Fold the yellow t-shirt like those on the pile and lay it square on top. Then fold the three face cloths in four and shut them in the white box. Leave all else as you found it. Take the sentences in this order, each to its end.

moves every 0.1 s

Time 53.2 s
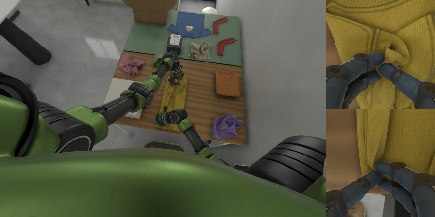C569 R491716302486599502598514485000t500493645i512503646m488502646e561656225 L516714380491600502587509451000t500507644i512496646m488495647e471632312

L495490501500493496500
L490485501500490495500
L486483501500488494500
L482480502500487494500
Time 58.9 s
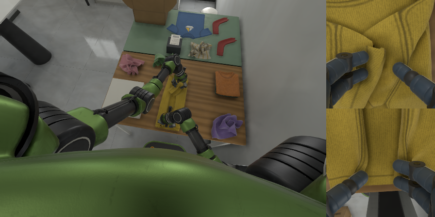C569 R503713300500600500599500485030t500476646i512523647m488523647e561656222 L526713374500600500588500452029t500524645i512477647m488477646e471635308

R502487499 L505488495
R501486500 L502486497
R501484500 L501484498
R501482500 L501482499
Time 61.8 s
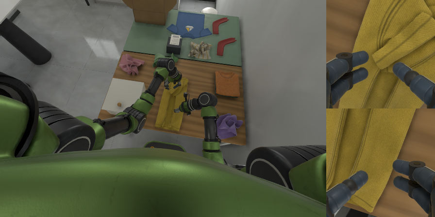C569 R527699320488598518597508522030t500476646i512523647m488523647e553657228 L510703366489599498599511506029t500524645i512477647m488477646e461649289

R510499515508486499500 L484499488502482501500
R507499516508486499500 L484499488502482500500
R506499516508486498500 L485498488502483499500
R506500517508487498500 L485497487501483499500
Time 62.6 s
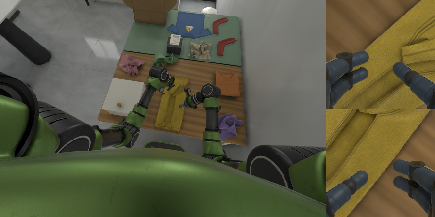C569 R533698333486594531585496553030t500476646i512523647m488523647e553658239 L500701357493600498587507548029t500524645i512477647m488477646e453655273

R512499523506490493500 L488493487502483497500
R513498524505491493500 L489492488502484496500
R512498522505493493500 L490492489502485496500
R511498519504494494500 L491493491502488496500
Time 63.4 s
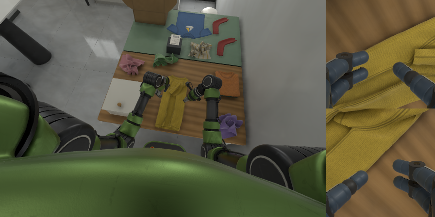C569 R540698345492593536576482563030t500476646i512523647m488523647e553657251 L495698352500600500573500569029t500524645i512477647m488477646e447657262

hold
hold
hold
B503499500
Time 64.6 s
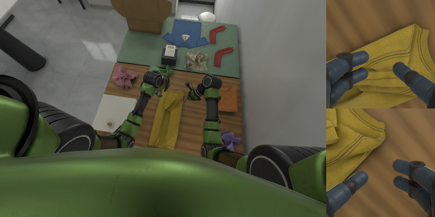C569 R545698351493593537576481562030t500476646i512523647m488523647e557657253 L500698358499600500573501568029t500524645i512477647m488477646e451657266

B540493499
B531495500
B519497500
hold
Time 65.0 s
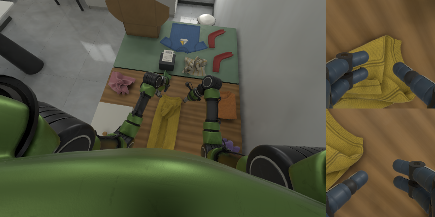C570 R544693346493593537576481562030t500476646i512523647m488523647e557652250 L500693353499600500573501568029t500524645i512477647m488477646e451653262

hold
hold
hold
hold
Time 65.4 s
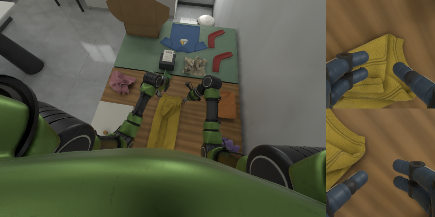C569 R543694348493593537576481562030t500476646i512523647m488523647e557653253 L498694354499600500573500568029t500524645i512477647m488477646e450654265

hold
hold
hold
hold
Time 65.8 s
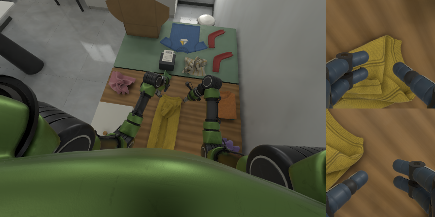C569 R545693346493593537576481562030t500476646i512523647m488523647e558652251 L500693353499600500573500568029t500524645i512477647m488477646e452653264

L500501499
L501503500
L501508501499500501500
L502512500
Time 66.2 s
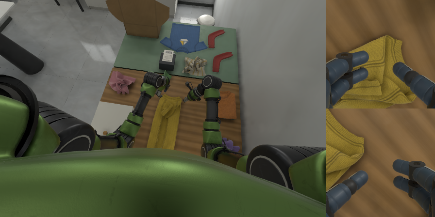C569 R545693347493593537576481562030t500476646i512523647m488523647e558652252 L501695354499600499573501568029t500524645i512477647m488477646e452653265

L502517500499500501500
L502520499499499501500
R500499499 L502523499498499502500
L502524499
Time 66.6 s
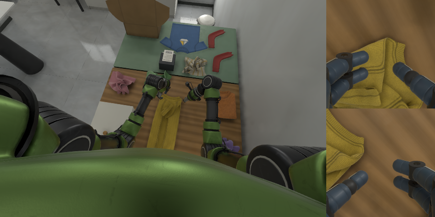C569 R545693347493593537576481562030t500476646i512523647m488523647e558652252 L501702354497600497573504569029t500524645i512477647m488477646e452653265

L502524500498500502500
L501523500
L500520500
L500517499
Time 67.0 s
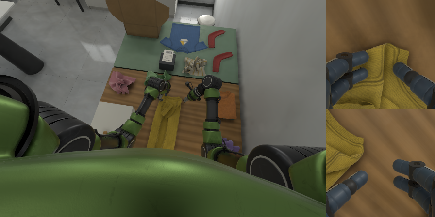C569 R545693347493593537576481562030t500476646i512523647m488523647e558652252 L502710354496600496573506569029t500524645i512477647m488477646e453652267

L500512499
L500507499
hold
hold
L498502498t500497500i500504500m500503500
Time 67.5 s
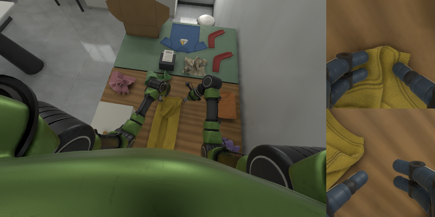C569 R545693347493593537576481562030t500476646i512523647m488523647e558652252 L502713355496600496573506569029t500523645i512477647m488477646e453652267

L498502497t500496500i500505500m500504500
L497502496i500505500
Lt500496501i500505500m500504501
Lt500496501i500505500m500504501
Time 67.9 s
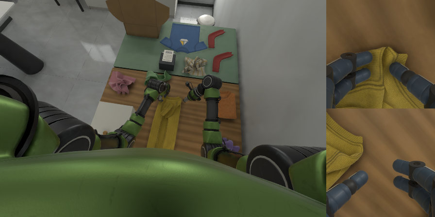C569 R545693347493593537576481562030t500476646i512523647m488523647e558652252 L501713354496600496573505569020t500519645i512482647m488481647e453652266

Lt500496500i500505500m500504500
Lt500495500i500506500m500506500
Lt500495500i500506500m500506500
Lt500495500i500506500
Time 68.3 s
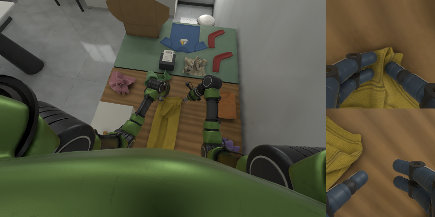C569 R545693347493593537576481562030t500476646i512523647m488523647e558652252 L501713354496600496573506569009t500513645i512488647m488486647e453652266

Lt500495500i500506500m500506500
Lt500495500i500506500m500506500
Lt500495500i500506500m500506500
L499502499t500495500i500507500m500506500
Lt500494499i500507499m500502499
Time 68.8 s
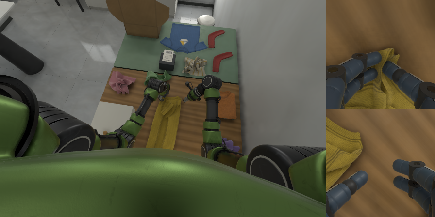C569 R543694347493593537576481562030t500476646i512523647m488523647e556653253 L499713354496600496572506569001t500510647i512493648m488490648e451653266

Lt500493497i500507497m500507497
Lt500480490i500517492m500517493
Lt500470481i500525485m500525487
Lt500467478i500528484m500527486
hold
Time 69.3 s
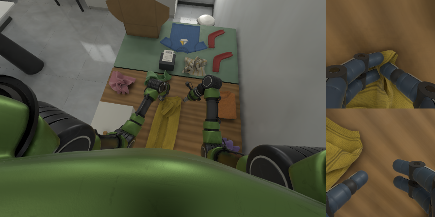C569 R545693347493593537576481562030t500476646i512523647m488523647e558652252 L501713354496600496573506568000t500507645i512495647m488494646e453652266

Lt500470480i500526485
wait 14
R498500500499500500500 L500501498500500499500
R496500500498500500500 L499501498499500497500
R492500500497500500500 L499501499499500494500
R488501500495500500500 L499500499498500491500
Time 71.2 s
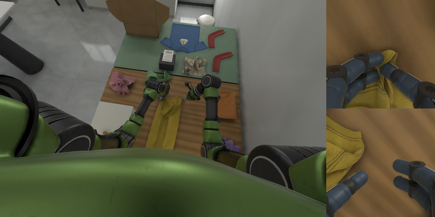C569 R544693347493593535576482562030t500476646i512523647m488523647e558652253 L501713354499600496573504568000t500506645i512495647m488495646e452652266

R483503501492499501500 L498499499497499488500
R481505502490499501500 L498498498497499485500
R481508501489499501500 L498498499497499483500
R481510501489499501500 L498497499497500482500
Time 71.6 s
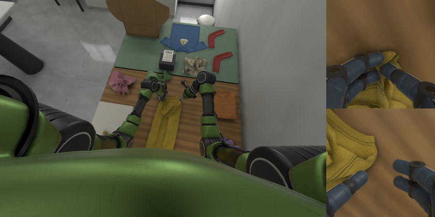C569 R538695347492597525576490565030t500476646i512523647m488523647e557651259 L501712354515599492572494569000t500506645i512495647m488495646e451653264

R483513501489499501500 L498497499497500484500
R485514501489499501500 L499497499497500487500
R487516501489499501500 L499498499498500491500
R489517500489500500500 L500498500499500494500
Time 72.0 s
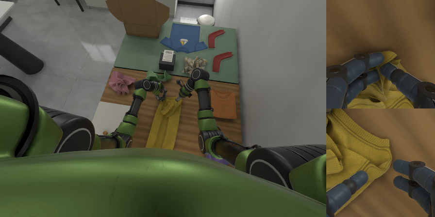C569 R532700348491599511575500566030t500476646i512523647m488523647e556649267 L501711353532594489570485569000t500506645i512496647m488495646e450653264

R490520500491500498500
R492522500493500496500
R494523500494500496500
R496521499496500496500
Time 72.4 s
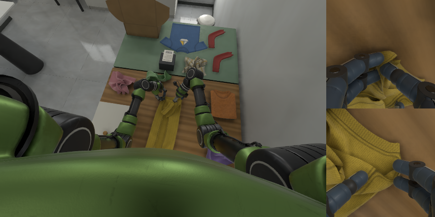C569 R529708347494600501575504566030t500476646i512523647m488523647e554647273 L501711353534593489570483570000t500506645i512496647m488495646e450653263

R497516499497500497500
R499510499
R500505500499500498500
R500502499500500499500
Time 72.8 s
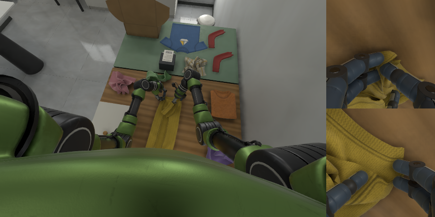C569 R529713348497600498575504566030t500476646i512523647m488522646e553646275 L501711353534593489570483570000t500506645i512496647m488495646e450653263

hold
hold
R500501499m500502501
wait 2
L501500499
hold
Rt500501500
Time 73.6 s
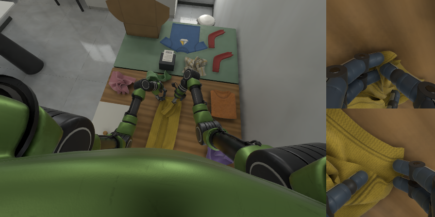C569 R528713348498600498575503566030t500476646i512523647m488522646e553646276 L501711354534593489570483570000t500506645i512496647m488495646e450653264

hold
Rm500503501
Rt500505500i500496500m500498501
R501501500i500495500m500496501
Rt500505500i500495500
Rt500505500i500495500m500495500
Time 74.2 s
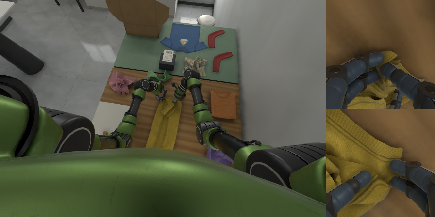C569 R529713348498600498575503566022t500480646i512519647m488519647e553646276 L501711354534593489570483570000t500506645i512496647m488495646e450653264

R501501499t500505500i500495500m500495500
Rt500506500i500495500m500495500
Rt500506500i500495500m500495500
Rt500506500i500495500m500495500
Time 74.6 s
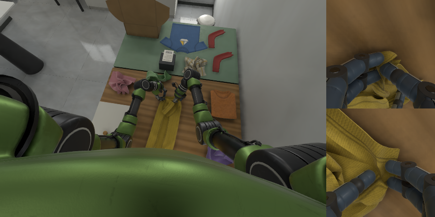C569 R529713348498600498575503566011t500486646i512513647m488514646e553646276 L501711354534593489570483570000t500506645i512496647m488495646e450653264

Rt500506500i500494500m500495500
Rt500506499i500494499m500495500
Rt500507499i500494500m500495500
Rt500507499i500495500m500495500
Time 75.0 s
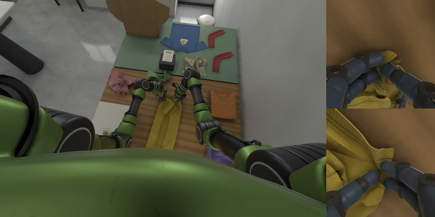C569 R529712348498600498575503566000t500491646i512507647m488510647e553646276 L501711354534593489570483570000t500506645i512496647m488495646e450653264

Ri500495500m500495500
Rt500506500i500494500m500495500
Rt500501500m500494500
Ri500494499m500494499
Rm500493499
Rt500515493i500488494m500490495
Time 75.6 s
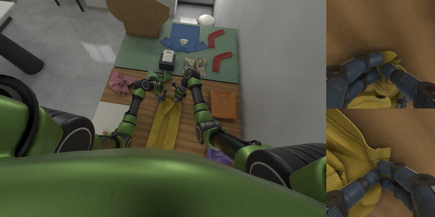C569 R529712348498600498575503566000t500492647i512504648m488505648e553646276 L501711354534593489570483570000t500506645i512496647m488495646e450653264

Rt500526485i500480489m500482490
Rt500534477i500473483m500476485
Ri500474484
L500499499
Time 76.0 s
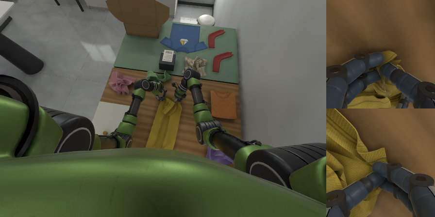C569 R529713348498600498575503566000t500497644i512498645m488504646e553646276 L501711354534593489570483570000t500506645i512496647m488495646e450653264

Rt500529480i500479486
hold
L500499499
R500498498501501500500 L500497499
R500494497502502500500 L499493498501500501500
R500488495504503501500 L499488496
R500482494505505501500 L499482494502500502500
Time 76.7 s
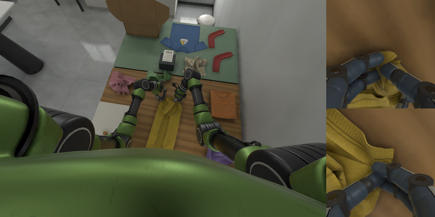C569 R529711347497600500576502564000t500497644i512498645m488504646e553647273 L501709353533594490570483569000t500506645i512496647m488495646e450653262

R499475492507508501500i500480487 L499477492502501503500
R499470491509509500500t500528481 L498473492503501504500
R498468490509510501500 L498470492503501503500
R499468490509510501500 L498470492503501503500
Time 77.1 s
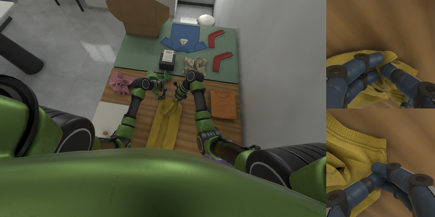C569 R528701345497599510583497556000t500498644i512497645m488504646e554650264 L500700351530595492571483568000t500506645i512496647m488495646e449653259

R499468490509510501500 L498470492503501504500
R499469491509510501500 L498471492503501504500
R499473492508508501500 L498475493
R499479493506507500500t500523483m500480488 L499480494502500502500
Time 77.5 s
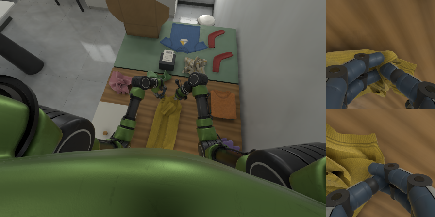C569 R528691343498598521589492545000t500504641i512494643m488499644e555652255 L500690348525597496573484567000t500506645i512496647m488495646e448653257

R499486495504504500500t500520485i500484490 L499486496
R499491497503503500500 L499491497
hold
R500498499t500493504i500508503m500504502
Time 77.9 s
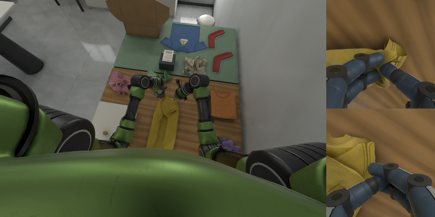C569 R528687342499597525591490541000t500504641i512494643m488499644e555652252 L499687348524597497573484567000t500506645i512496647m488495646e448653257

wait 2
Rt500495502
Ri500506503m500502501
Rt500493502i500507503m500503501
Rt500492502i500508503m500504501
hold
Rt500493502
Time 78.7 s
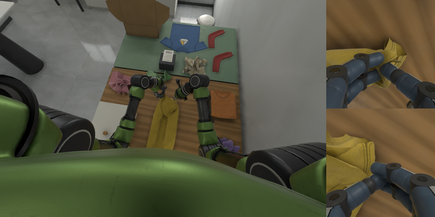C569 R528687342499597525591490541000t500501641i512497643m488502645e556652252 L499687348524597496573484567000t500506645i512496647m488495646e448653257

Rt500494502i500508503
Rt500493502i500509504m500505502
R501500500t500484503i500518505m500514503 L501501500
R501501500499500501500t500471504i500531505m500524503 L501504502
R502503502t500466504i500537505m500531503 L500507504499500499500
R504504503498500502500t500468503i500534505m500524501 L500511507498499498500
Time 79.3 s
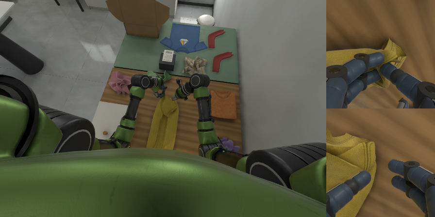C569 R528687342498597524591492541033t500474645i512523648m488525648e556652252 L500688349525597496573484567000t500506645i512496647m488495646e448653257

R505506504497500502500t500485500i500517500m500513499 L500516509498498497500
R506507505497500503500t500495500i500506499m500505499 L500520511498498496500
R507507506497501503500m500501499 L500522511498498496500
R507508505497501503500t500501501i500499500 L500523510497499497500
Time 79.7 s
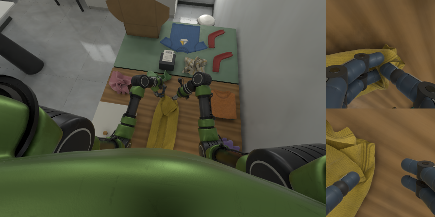C569 R530690344495598520591496541051t500465645i512533647m488533647e556652255 L500696353529595493570483569000t500506645i512496647m488495646e449653260

R507508505497501503500i500499500m500499500 L500523509497499497500
R507508505496500503500t500501500 L500524508498500497500
R507508506496500503500t500501500 L500524508499500498500
R506508506497500503500t500501500i500499500m500499500 L500523506499501498500
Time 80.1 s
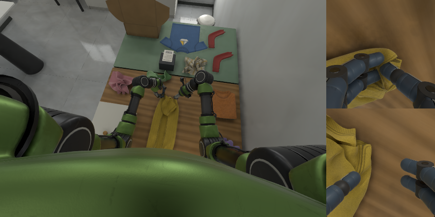C569 R533693346491598516591502541049t500466645i512533647m488532647e556651258 L500704356532594491570483570000t500506645i512496647m488495646e450653264

R506507505497501502500t500501500 L499520506499500498500
R504505503498501502500t500502500i500498499 L499516504499500498500
R503503502 L499511502499500499500
R502502500m500499500 L500507500
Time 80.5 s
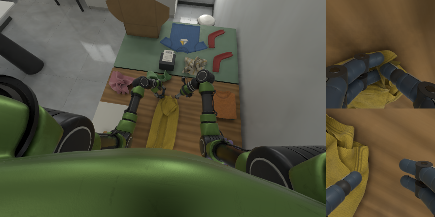C569 R534695347489598513592505540046t500468645i512531647m488532647e557651261 L499710357534593489570483570000t500506645i512496647m488495646e450652266

hold
hold
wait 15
R498500500499500500500
R496501500498500500500
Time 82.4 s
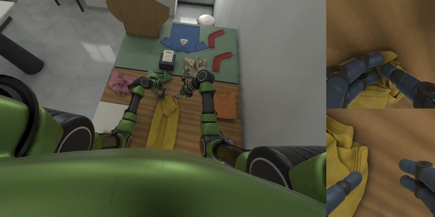C569 R534695348489598513592505540046t500468645i512531646m488531647e557650261 L500711357534593489570483570000t500506645i512496647m488495646e450652267

R492503500497501499500
R489505500496503499500
R485509501494504498500
R484513501493505498500
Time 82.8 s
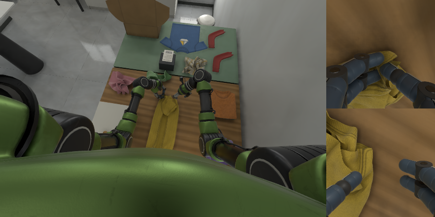C569 R531697348490599509593506537046t500468645i512531646m488531647e556650263 L500711357534593489570483570000t500506645i512496647m488495646e450652267

R485516501492505497500
R489519500492505497500
R493521500494504498500
R497524499
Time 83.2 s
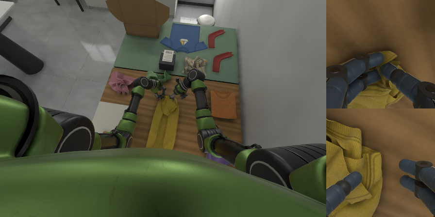C569 R527704348494600499595506531046t500468645i512531646m488531647e555649268 L500711357534593489570483570000t500506645i512496647m488495646e450652267

R498523500499501500500
R499521499
R500515499
R500510499
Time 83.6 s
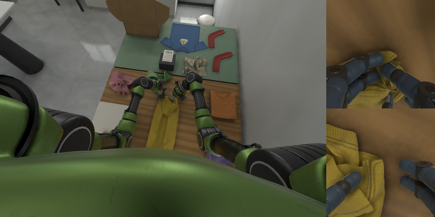C569 R526712348494600498595506530046t500468645i512531646m488531647e554648269 L500711357534593489570483570000t500506645i512496647m488495646e450652267

R500505499
hold
Rt500500501
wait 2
Rt500505500i500495500m500495500
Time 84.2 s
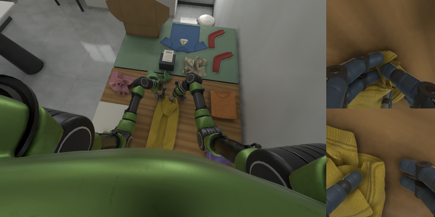C569 R526713348494600498595506530045t500468646i512530646m488531647e554648269 L500711357534593489570483570000t500506645i512496647m488495646e450652267

hold
Rt500506500m500495500
Rt500505500i500495500m500495500
Rt500505500i500496500m500495500
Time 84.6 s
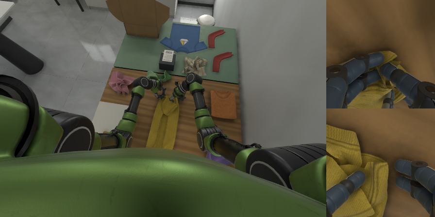C569 R524714350494600498595507530035t500473646i512525646m488525647e553649271 L498712359534593489570483570000t500506645i512496647m488495646e449653268

Rt500506500i500496500m500495500
Ri500496500m500495500
Rt500506500i500496500m500495500
Rt500506500i500496500m500495500
